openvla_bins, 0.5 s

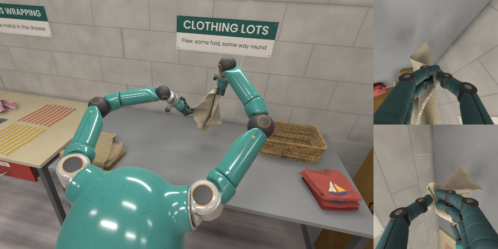R 175 -180 1129, 3 29 96, -20 94 -28, 2, tips 0 -13 146, 12 6 144, -12 7 145. L 17 -79 1233, 56 31 77, -25 -82 52, 0, tips 0 6 146, 12 0 145, -12 -6 147. Base. Camera 828, 4 -85 -52

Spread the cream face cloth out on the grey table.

140 141 154 128 128 128 0 128 128 128 128 128 128 128 128 128 115 102 138 146 114 169 0 128 128 128 128 128 128 128 128 128 128 128 128
